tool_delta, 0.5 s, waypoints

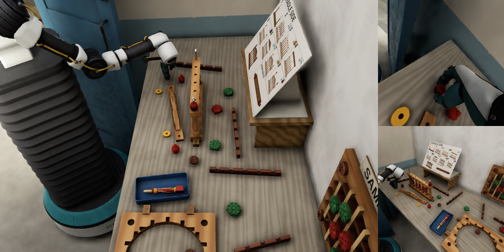R -173 994 1271, 0 100 0, -19 0 98, 22, tips 15 28 124, 23 64 125, 6 66 125, -10 40 62, -21 39 56. Base. Camera 1024, -5 73 68, 100 6 0

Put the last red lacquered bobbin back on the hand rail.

R467477411500500502485t500504499i500498499m500497499r500501499l500500499 B500500500
